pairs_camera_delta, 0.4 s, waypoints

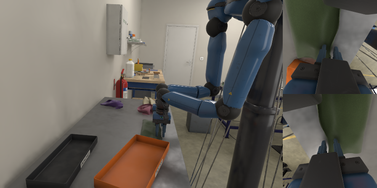R 111 188 1124, -6 97 24, -100 -7 7, 26. L 104 222 990, -6 97 24, 99 7 -7, 26. Base. Camera 469, 5 -97 -24

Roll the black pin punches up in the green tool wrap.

R: position x=+0 y=+4 z=+0 rotation rx=+0.0 ry=+0.0 rz=+0.1 | L: position x=+0 y=+3 z=+1 rotation rx=+0.4 ry=+0.0 rz=+0.0 | base forward=+0 left=+0 turn_left=+0.0
